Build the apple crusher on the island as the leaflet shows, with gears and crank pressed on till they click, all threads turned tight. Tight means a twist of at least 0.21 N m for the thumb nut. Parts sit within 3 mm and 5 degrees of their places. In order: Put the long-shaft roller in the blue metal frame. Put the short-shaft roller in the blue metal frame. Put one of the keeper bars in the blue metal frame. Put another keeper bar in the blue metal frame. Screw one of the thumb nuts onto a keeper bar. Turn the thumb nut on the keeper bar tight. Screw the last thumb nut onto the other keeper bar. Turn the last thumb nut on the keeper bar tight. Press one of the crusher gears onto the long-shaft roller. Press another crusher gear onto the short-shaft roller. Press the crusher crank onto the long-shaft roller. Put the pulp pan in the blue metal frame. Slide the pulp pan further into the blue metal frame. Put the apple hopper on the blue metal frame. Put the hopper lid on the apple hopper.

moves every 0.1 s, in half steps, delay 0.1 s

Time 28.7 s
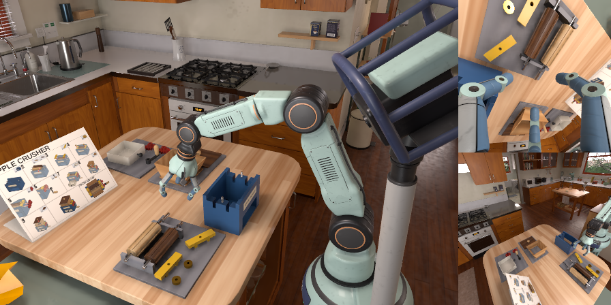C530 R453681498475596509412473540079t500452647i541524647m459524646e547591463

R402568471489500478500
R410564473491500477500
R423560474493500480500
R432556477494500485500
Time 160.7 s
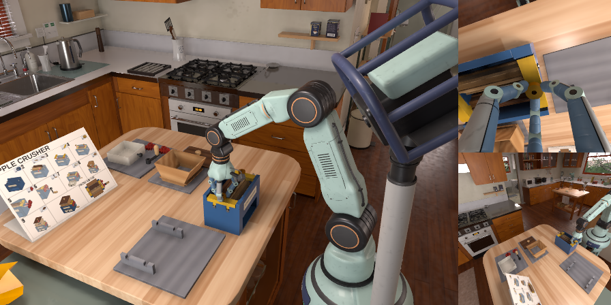C530 R493695513501600501404501474023t500480647i516510646m483511646e554588469

R502500499500608500500
R502500499500610500500m514488491
R502500499501610502500
R502500499501610502500
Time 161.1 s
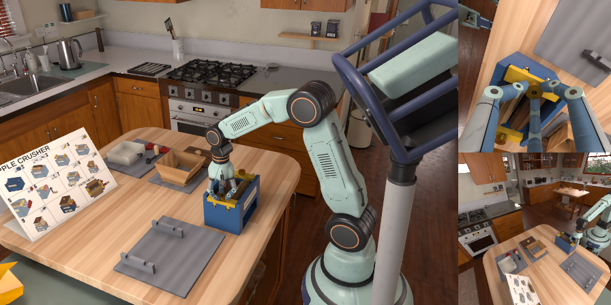C530 R493695514502600501420501560023t500480647i516510646m483511646e554588469

R500500497501608502500
R500500497500608500500i487487492
R500500497500608500500
R500500497501608502500
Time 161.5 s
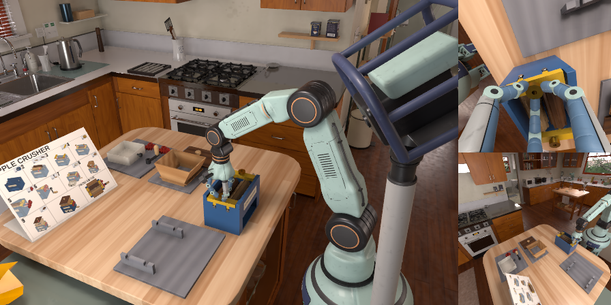C530 R494695514502600500478500598023t500480647i516510646m483511646e554588469

R500500497501608502500
R500500497500608500500
R499500498500608500500m513487491
R499500498501608502500
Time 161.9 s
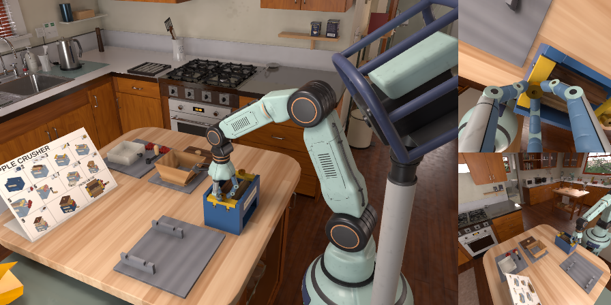C530 R494695514501600500563499578023t500480647i516510646m484511646e554588469

R499500498503608500500
R499500498502608499500
R499500498500608500500
R499500498501606502500
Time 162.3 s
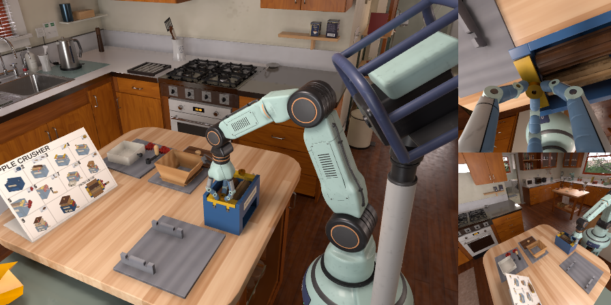C530 R494695513501600500600499508023t500480647i517509646m484510646e554588469

R499500498500586500500
R499500498500562500500
R498500501500534500500m512487492
hold
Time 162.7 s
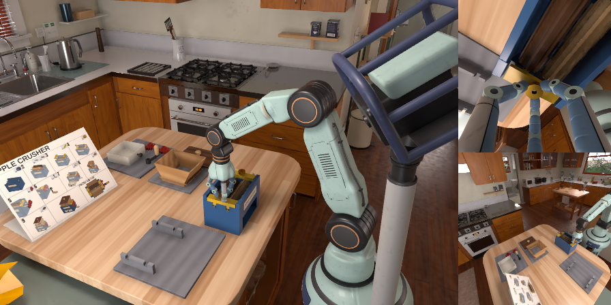C530 R494695513501600501593499462023t500480647i517509646m484510646e554588469

R500500500500502500500
hold
Rt500512495i489490493m509489494
Rt500508497i494493496m505493497
Rt500503499i498498499m502498499
R497500500500498500500t500499500i501500500m499501500
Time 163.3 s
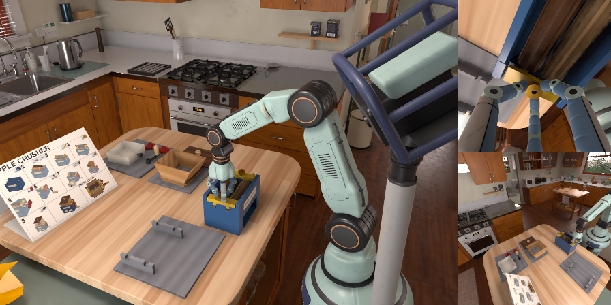C530 R494695513501600501592499460024t500480647i517509646m483510646e554588469

R497500500500496500500t500497500i502501500m498501500
R500500500500488500500t500495500i504502500m496502500
R500500500499462498500t500494500i505502500m494502500
R500500500499432498500t500496500i505502500m496502500
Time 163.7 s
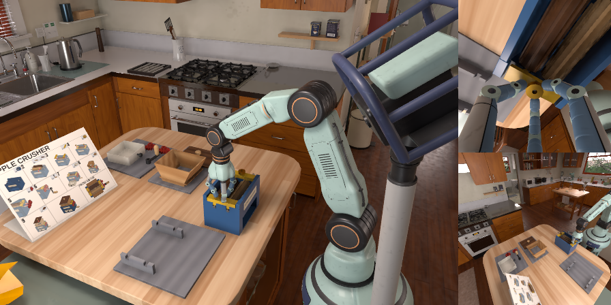C530 R494695513501600501595499468031t500476647i520511647m480512646e554588469

R500502500500406500500t500499499i502501500
R500500500500390500500
R500500500499384498500
R500500500499382498500
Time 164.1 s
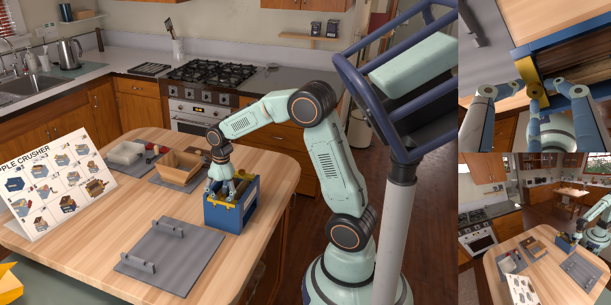C530 R494695513501600501587498549037t500474646i523513647m477513647e554588469

R500500500497384500500
R500500500497382500500
R500500500500380500500
R500500500500382500500
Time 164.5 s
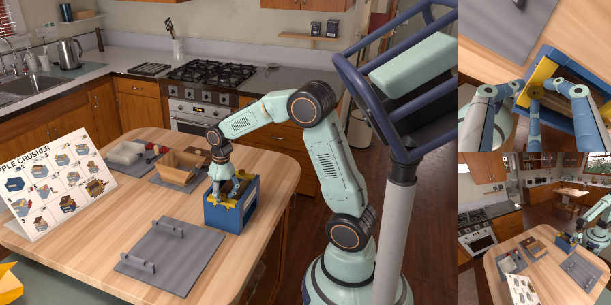C530 R494695513501600500529499596037t500474646i523513647m477513647e554588469

R500500500499382498500
R500500500499382498500
R500500500499380498500
R500500500500382500500
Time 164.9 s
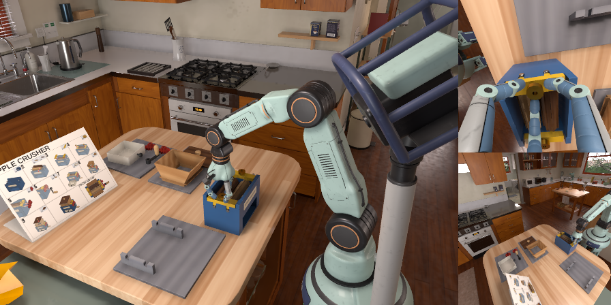C530 R494695513502600501444500583037t500474646i523513647m477513647e554588469

R500500500500382500500
R500500500499380498500
R500500500499382498500
R500500500499380498500
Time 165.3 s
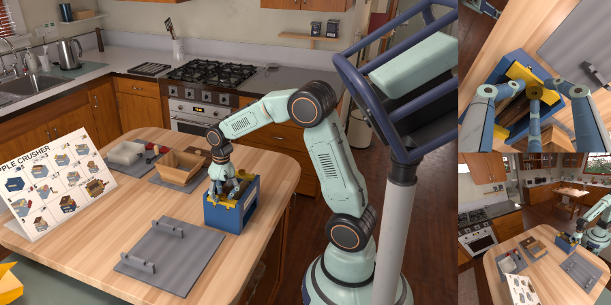C530 R494695513501600501400501498037t500474646i523513647m477513647e554588469

R500500500499382498500
R500500500499382498500
R500500500499382498500
R500500500500382500500
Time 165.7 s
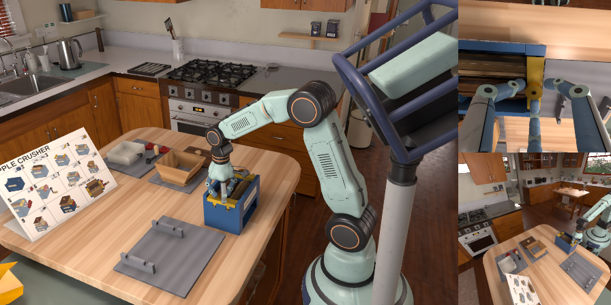C530 R494695513502600500438501422037t500474646i523513647m477513647e554588469

R500500500500380500500
R500500500499382498500
R500500500499384498500
R500500500500386500500
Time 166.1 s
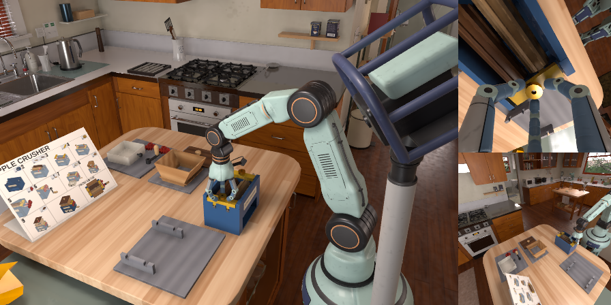C530 R494695513502600501510500401037t500474646i523513647m477513647e554588469

R500500500500406500500
R500500500499432498500
R500500500499462498500
hold
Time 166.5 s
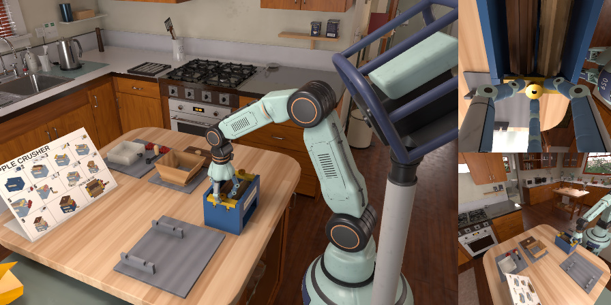C530 R494695513502600500566499425037t500474646i523513647m477513647e554588469

hold
hold
Rt500510500i495498500m509495500
hold
R501500502500502500500t500504500i495498500m504497500
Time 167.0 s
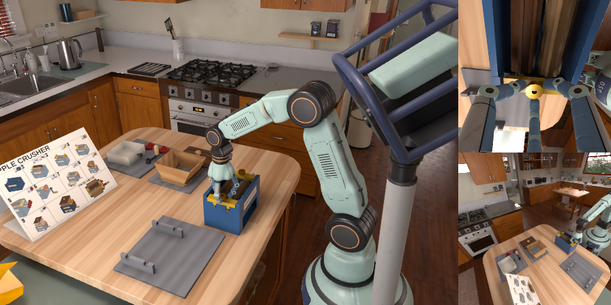C530 R494695513502600501568499426030t500478647i521512647m480512647e554588469

R501500502500504500500t500498500i495497500m501499500
R500500500500514500500t500504499i497498499m504497498
R500500500501526502500t500510497i492495496m511493495
R500502500501548502500t500513495i488493493m514492493
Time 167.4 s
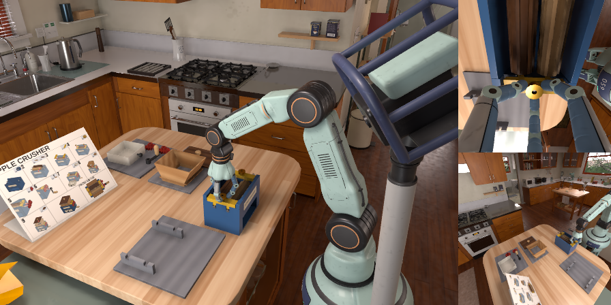C530 R494695513502600501562499422025t500479647i519510647m483510647e554588469

R500502500500570500500t500511495
R500500500500588500500i488495494
R500500500500602500500m512491494
R500500500501608502500i487495494m513490493
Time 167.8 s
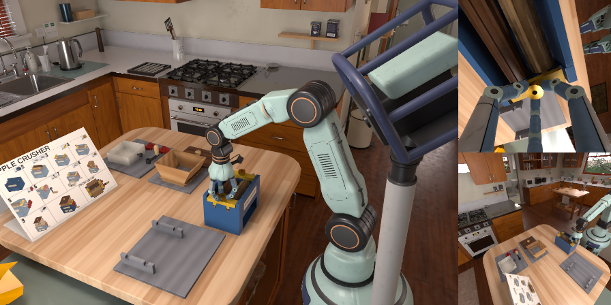C530 R494695513501600500501500400023t500481647i518510646m484511647e554588469

R500500500501608502500t500511495i485494493m514489492
R502500499500608500500t500513494i484493492m516488491
R500500500500606500500i483493491m517488490
R500500500500608500500i484493492
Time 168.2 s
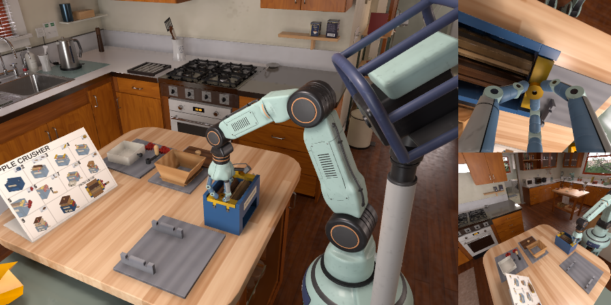C530 R494696513501600500436501423023t500481647i518510646m484510647e554588469

R500500500501610502500
R500500500501608502500
R500500500500608500500
R500500500500608500500
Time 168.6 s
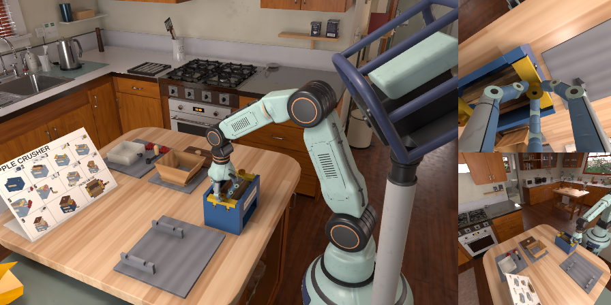C530 R494696513501600501400501493023t500481646i518510646m484510647e554588469

R500500500500610500500
R500500500501608502500
R500500500501608502500
R500500500501610502500
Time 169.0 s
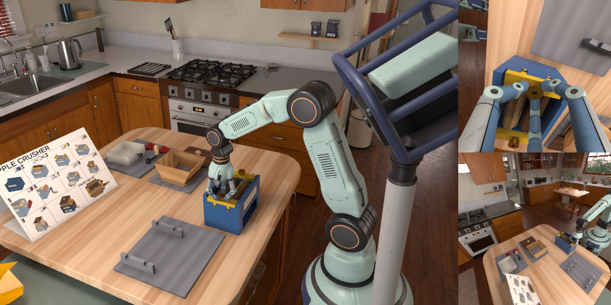C530 R494696513501600501433500574023t500481646i518510646m484510647e554588469

R500500500500608500500
R500500500500608500500i483494492
R500500500501608502500
R500500500501608502500
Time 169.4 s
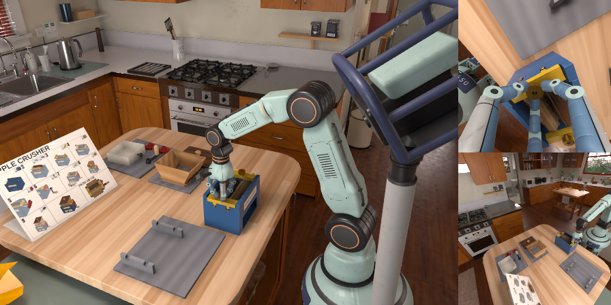C530 R494696513501600500508499600023t500481646i517510646m484510647e554588469

R500500500501608502500
R500500500500608500500
R500500500500610500500
R500500500501608502500
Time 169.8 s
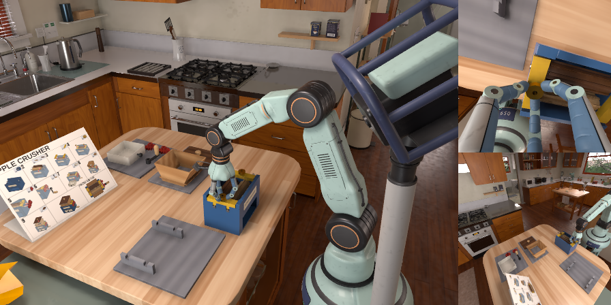C530 R493696513501600500570499571023t500481646i517510646m484510647e554588469

R502500499503608500500
R502500499500608500500
R500500500500606500500
R500500500500586500500
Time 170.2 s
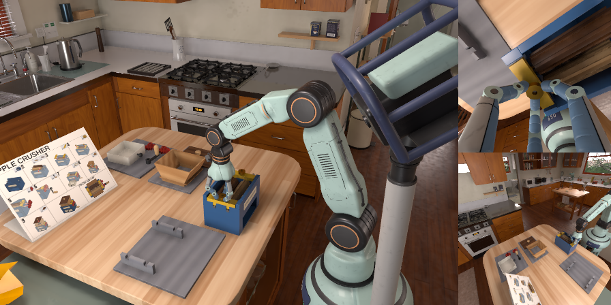C530 R494696514501600500600499498023t500481646i517510646m484510647e554588469

R502500499500562500500
R502500499500534500500t500511495i486496494m515490492
Rt500510496i487497495m514491493
Rt500512495i486496494m516490492
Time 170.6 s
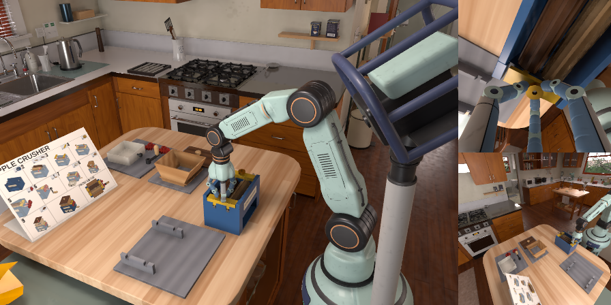C530 R494696514501600500592499460023t500481646i517511646m484510647e554588469

Ri485495494m516490491
Rt500510496i488496495m513492493
Rt500503499i496499499m505497498
Rt500499500i501501500m499500500
R500500500502496499500t500497500i503502500m497502500
R500500500500488500500t500495500i504503500m496503500
R500500500500462500500t500494500i505503500m494503500
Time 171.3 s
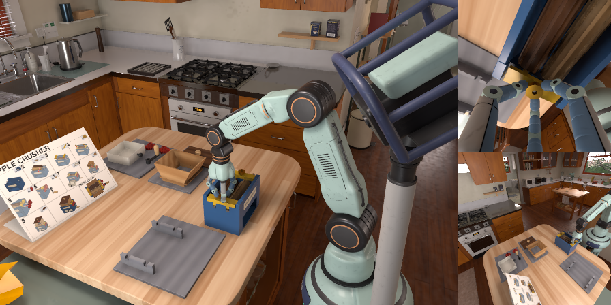C530 R494696513502600501593499463028t500478647i519512647m482511647e554588469

R500500500500432500500i503501500
R500500500500406500500t500498500m497501500
R500500500499390498500
R500500500499384498500
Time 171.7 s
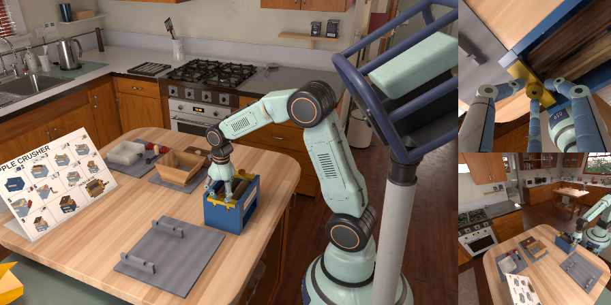C530 R494696513501600501599499517038t500473647i523513647m477514647e554588469

R500500500499380498500
R500500500498382501500
R500500500498382501500m500499500
R500500500499382498500
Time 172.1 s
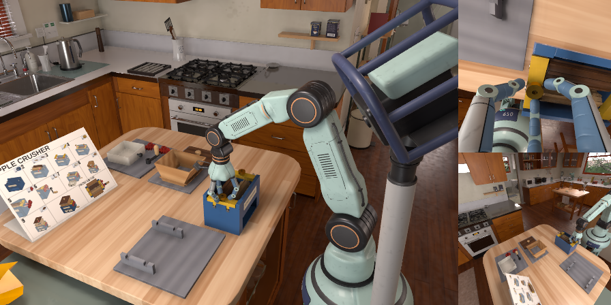C530 R494696513501600500559499581038t500473647i523513647m477514647e554588469

R500500500499382498500
R500500500499380498500
R500500500500382500500
R500500500500382500500
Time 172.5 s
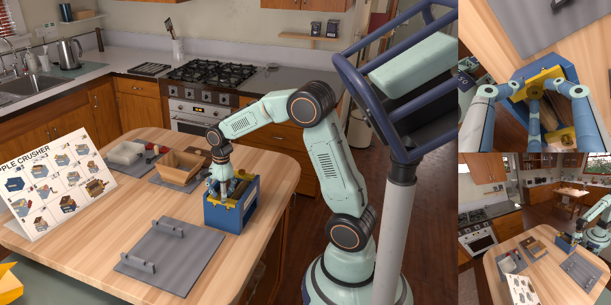C530 R494696513502600500475500597038t500473647i523513647m477513647e554588469

R500500500499382498500
R500500500499382498500
R500500500499380498500
R500500500499380498500
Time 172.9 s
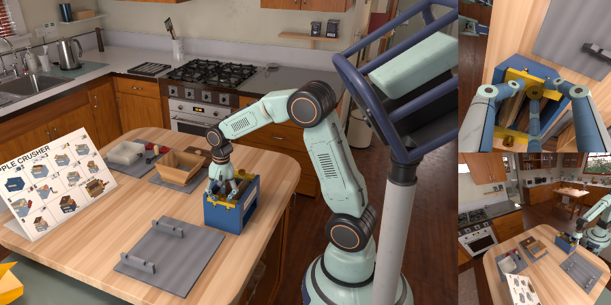C530 R494696513501600501409501542038t500473647i523513647m477513647e554588469

R500500500499382498500
R500500500499382498500
R500500500498382501500
R500500500498380501500
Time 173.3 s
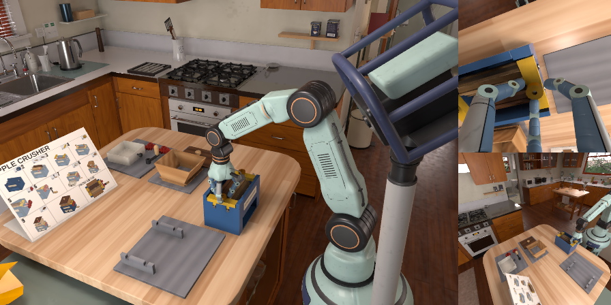C530 R494696513502600501410502457038t500473647i523513647m477513647e554588469

R500500500500380500500
R500500500500382497500
R500500500499382498500
R500500500499382498500
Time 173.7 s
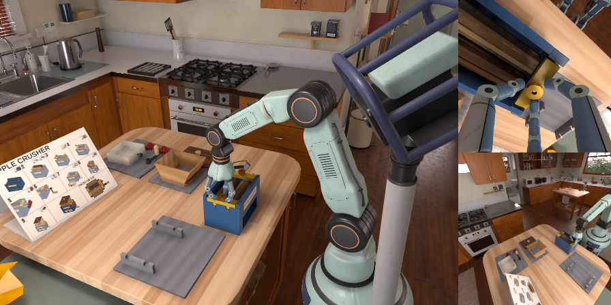C530 R494696513502600501487501401038t500473647i523513647m477513647e554588469

R500500500500386500500
R500500500500408500500
R500500500500432500500
R500500500500462500500
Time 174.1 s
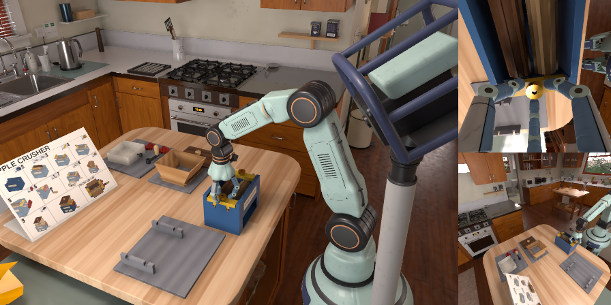C530 R494696513502600501559500419038t500473647i523513647m477513647e554588469

hold
hold
Rt500506500i495497500m505497500
Ri491495500
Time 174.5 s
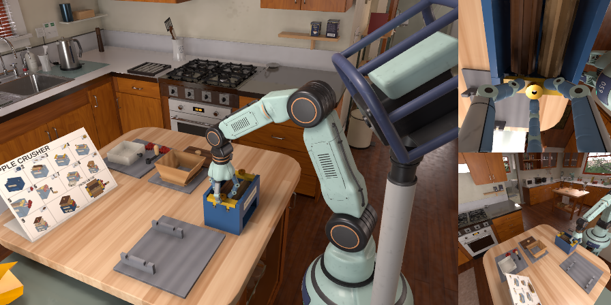C530 R494696513501600501567500426037t500473647i523513647m477513647e554588469

R500500500500502500500t500506500i496497500m505497500
R499500498500504500500t500506500i495497500m506497500
R499500498500512500500t500506498i494496497m507496497
R500500500500526500500t500516492i480489489m519490489
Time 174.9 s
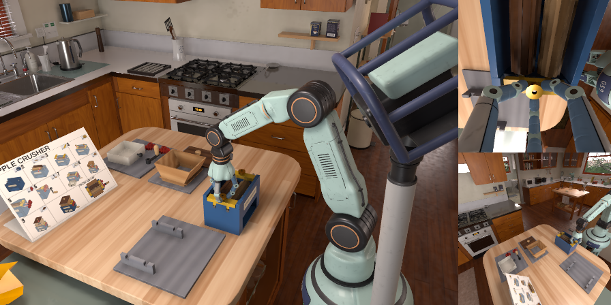C530 R494696513501600501565500424026t500479648i518510647m482510647e554588469

R500502500500548500500t500524486i470483479m528484480
R500500500500570500500t500523487i471484480m526485482
R502498499500588500500i471484480m526485482
R502498499501598502500t500525486i468482476m529484479
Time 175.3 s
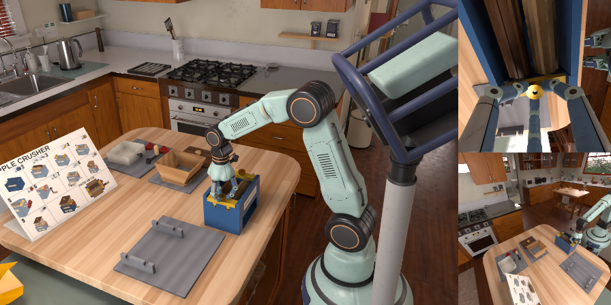C530 R493696513502600500529500404022t500481646i517509646m484509646e554588469

R502498499501604502500t500527483i466481472m532482475
R502498499501606502500
R502498499500604500500i466480473
R500498497500604500500t500528482i466479471m534483473
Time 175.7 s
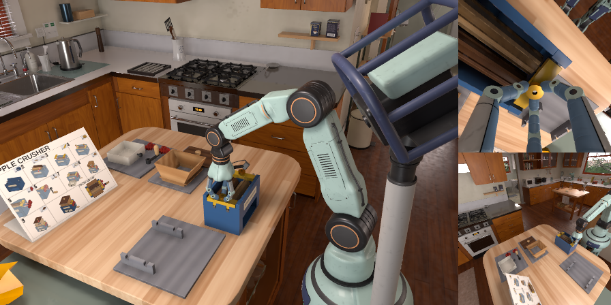C530 R494696514501600501463501407021t500481646i516510646m483508646e554588469

R500498497500604500500i465479471m535483472
R500498497501604502500
R500498497501606502500i465478471
R500498497500606500500
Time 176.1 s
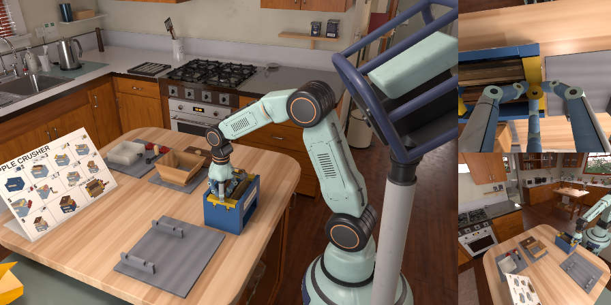C530 R494696514501600501405501469021t500482646i516510646m483508646e554588469

R499498498500604500500
R499498498501600502500
R499498498501582502500
R499498498500562500500
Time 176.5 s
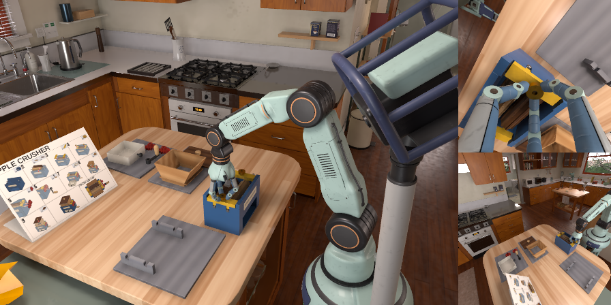C530 R494696514501600500406501534021t500482646i516510646m484508646e554588469

R499498498500546500500
R499498498500538500500
R499498498500536500500
R499498498500536500500
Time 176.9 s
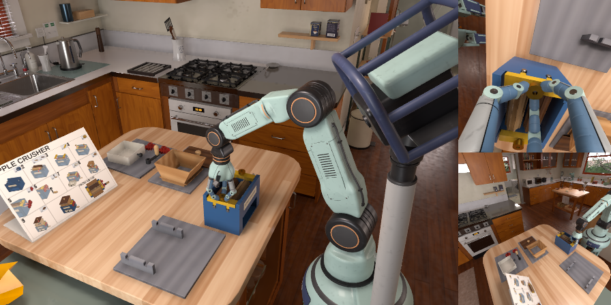C530 R494696514501600500426501567021t500482646i517510646m484509646e554588469

R499498498500534500500
R499498498500534500500
R499498498500534500500
R496498498503534500500
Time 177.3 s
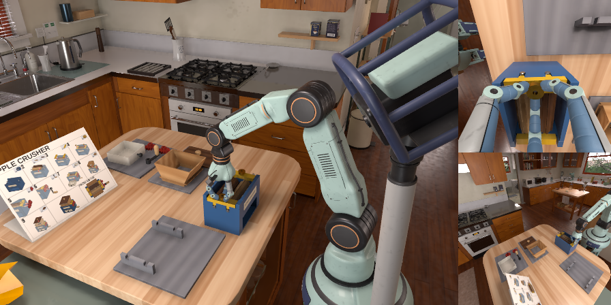C530 R494696514501600500446501584021t500482646i518509646m485510645e554588469

R496498498503534500500
R497498500500534500500i462482471m532480474
R497498500500526500500
R497498500500516500500t501527483i461484470m531477473
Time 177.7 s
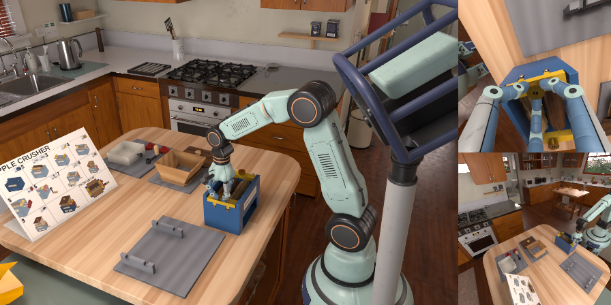C530 R494696513501600500471500596021t500482645i518506646m486513645e554588469

R500498500500512500500
R500498500500512500500i461487470m531474472
R500498500500512500500
R500498500500512500500t501522488i465492477m524475479
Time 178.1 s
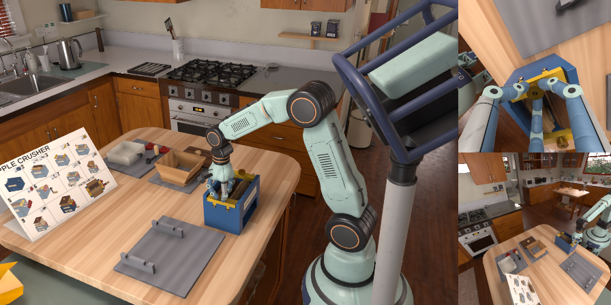C530 R494696513501600500479500598021t500482645i518504646m487514646e554588469

R500498500500520500500t501521489i465493478m523475480
R500498500500530500500t501524486i462492474m526473476
R500498500500534500500t501527484i459490470m529471472
R500498500500534500500t501527484i459491470m528470472
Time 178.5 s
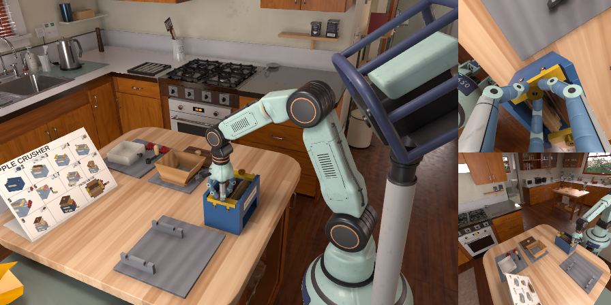C530 R493696513501600500497500600021t500482645i518504645m487514646e554588469

R500498500500526500500t501527483i459492470
R503498500500518500500t501526484i459493471m527468472
R503498500501514502500t501526484i458494470
R503498500501512502500t501526484i458495470m526467471
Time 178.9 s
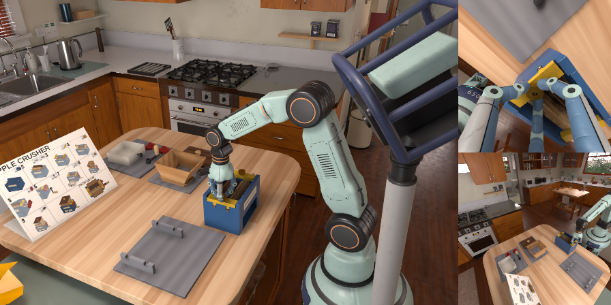C530 R493696513501600500514500599020t500482645i517504645m487515646e554588469

R500500500500496500500t502527484m526466471
R500500500499492498500t502526484i457496470
Rt502526484m526466471
Rt502526484i458496470m527466471
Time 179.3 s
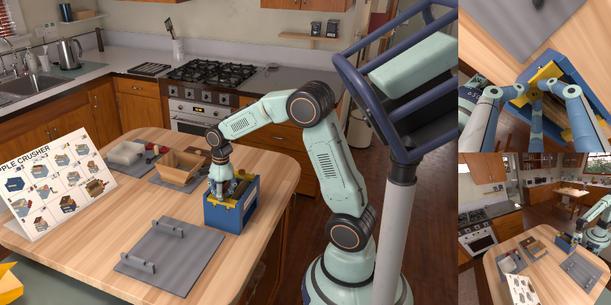C530 R493696513501600500513500599020t500482645i517504645m486514646e554589469

Rt502526484i458497470m527465470
R503500500500506500500t502526484i457497470m526465470
R503500500500512500500t502526484i457498470m526464470
R503500500500516500500t502526484
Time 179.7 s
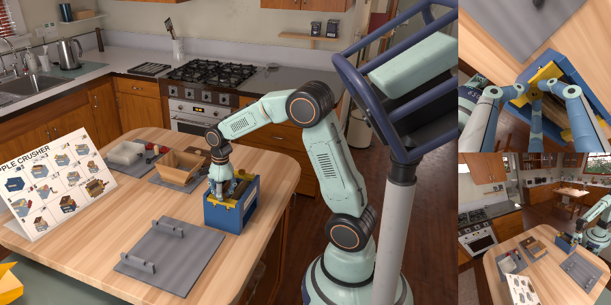C530 R493696513502600500514500599020t500482645i516505645m485513646e553589470

R504500499500516500500t502526484
R504500499500514500500t502526484i458498470m527464469
R504500499500510500500t502526484
R504500499500508500500t502526484i457499470m526463469
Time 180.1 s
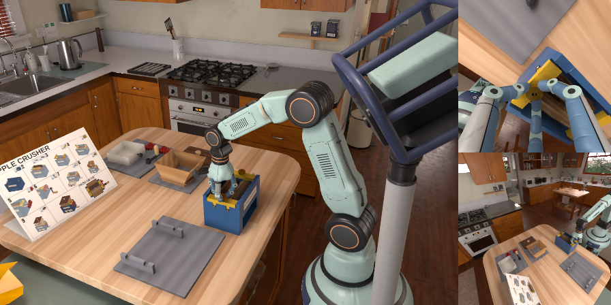C530 R493696513502600500522500597020t500482645i516505645m484513646e554589470

Rt502526484
Rt502526484i457500470
Rt502526484
Rt502526484m526463468
R502500499500500500500t502526484
